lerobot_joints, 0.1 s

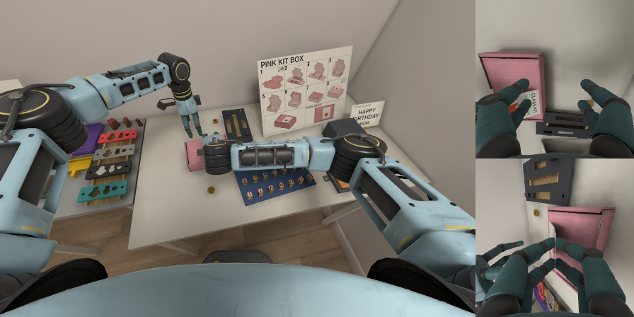R joints 69 10 -93 101 20 -78 -97, 505 92 96, 72 20 -66, -63 -18 -75, 0, tips 19 -4 130, 19 6 129, -19 5 129, -19 -5 130. L joints 91 26 -100 63 97 -81 -129, 592 172 103, -1 -3 -100, 96 27 -1, 75, tips 18 46 131, 19 -45 131, -19 -46 131, -19 46 131. Torso joints 676. Base. Head 0 56. Camera 126 0 564, 56 0 -83, 0 -100 0
{"right_j1.pos": 69.3, "right_j2.pos": 10.2, "right_j3.pos": -93.2, "right_j4.pos": 101.3, "right_j5.pos": 20.1, "right_j6.pos": -78.1, "right_j7.pos": -96.9, "right_grip.pos": 0, "right_thumb_x.pos": 18.7, "right_thumb_y.pos": -3.9, "right_thumb_z.pos": 129.9, "right_index_x.pos": 18.6, "right_index_y.pos": 5.8, "right_index_z.pos": 129.5, "right_middle_x.pos": -18.6, "right_middle_y.pos": 5.2, "right_middle_z.pos": 129.2, "right_ring_x.pos": -18.6, "right_ring_y.pos": -4.6, "right_ring_z.pos": 129.6, "left_j1.pos": 91.4, "left_j2.pos": 26.2, "left_j3.pos": -100.4, "left_j4.pos": 62.5, "left_j5.pos": 97.1, "left_j6.pos": -81.0, "left_j7.pos": -128.8, "left_grip.pos": 67, "left_thumb_x.pos": 18.4, "left_thumb_y.pos": 45.9, "left_thumb_z.pos": 130.9, "left_index_x.pos": 18.6, "left_index_y.pos": -45.3, "left_index_z.pos": 131.0, "left_middle_x.pos": -18.6, "left_middle_y.pos": -45.6, "left_middle_z.pos": 131.2, "left_ring_x.pos": -18.6, "left_ring_y.pos": 45.9, "left_ring_z.pos": 130.6, "t1.pos": 676.0, "forward.pos": 0.0, "left.pos": 0.0, "turn_left.pos": 0.0, "pan.pos": -0.1, "tilt.pos": 55.9}

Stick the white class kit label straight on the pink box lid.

{"right_j1.pos": 69.3, "right_j2.pos": 10.1, "right_j3.pos": -92.3, "right_j4.pos": 100.4, "right_j5.pos": 24.3, "right_j6.pos": -77.9, "right_j7.pos": -99.2, "right_grip.pos": 0, "right_thumb_x.pos": 18.7, "right_thumb_y.pos": 23.0, "right_thumb_z.pos": 111.1, "right_index_x.pos": 18.6, "right_index_y.pos": -29.9, "right_index_z.pos": 101.0, "right_middle_x.pos": -18.6, "right_middle_y.pos": -30.2, "right_middle_z.pos": 101.0, "right_ring_x.pos": -18.6, "right_ring_y.pos": 30.2, "right_ring_z.pos": 100.7, "left_j1.pos": 90.4, "left_j2.pos": 16.3, "left_j3.pos": -101.5, "left_j4.pos": 53.3, "left_j5.pos": 96.9, "left_j6.pos": -80.9, "left_j7.pos": -128.1, "left_grip.pos": 67, "left_thumb_x.pos": 18.4, "left_thumb_y.pos": 46.1, "left_thumb_z.pos": 130.9, "left_index_x.pos": 18.6, "left_index_y.pos": -45.7, "left_index_z.pos": 131.0, "left_middle_x.pos": -18.6, "left_middle_y.pos": -46.1, "left_middle_z.pos": 131.2, "left_ring_x.pos": -18.6, "left_ring_y.pos": 46.3, "left_ring_z.pos": 130.6, "t1.pos": 674.1, "forward.pos": -0.2, "left.pos": 0.0, "turn_left.pos": 0.0, "pan.pos": -0.1, "tilt.pos": 55.8}
